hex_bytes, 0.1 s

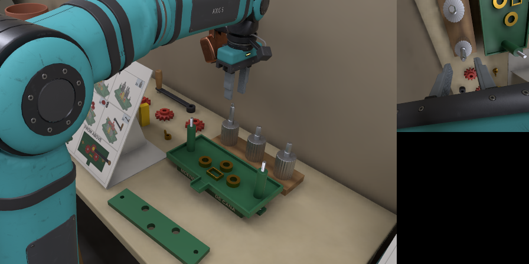R 110 411 774, 0 100 0, -72 0 -69, 40. Base. Camera 591, 2 57 82, 100 -4 0

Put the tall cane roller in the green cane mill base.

8027FF882800800800A38800800800
